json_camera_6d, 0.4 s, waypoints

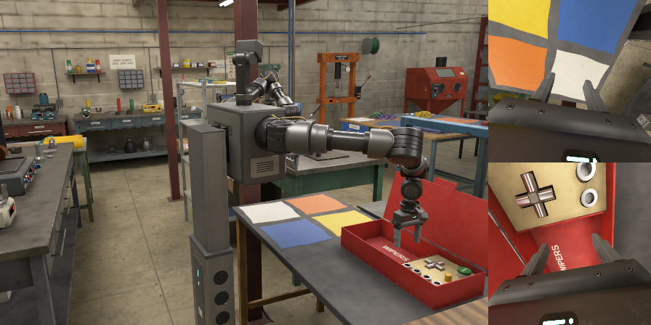R 604 293 1411, 3 97 25, -93 11 -34, 82. L 232 35 1915, 3 97 24, -93 11 -34, 55. Base. Camera 773, -3 -97 -25
{"right": {"position": [0.604, 0.293, 1.411], "rotation": [0.360, 0.223, -0.906, -0.933, 0.113, -0.343], "gripper": 0.082}, "left": {"position": [0.232, 0.035, 1.915], "rotation": [0.361, 0.219, -0.906, -0.932, 0.111, -0.345], "gripper": 0.055}, "base": [0.000, 0.000, 0.000]}

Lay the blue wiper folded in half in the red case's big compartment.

{"right": {"position": [0.484, 0.270, 1.520], "rotation": [0.361, 0.225, -0.905, -0.932, 0.107, -0.345], "gripper": 0.082}, "left": {"position": [0.223, 0.105, 1.903], "rotation": [0.362, 0.218, -0.906, -0.932, 0.113, -0.345], "gripper": 0.055}, "base": [0.000, 0.000, 0.000]}
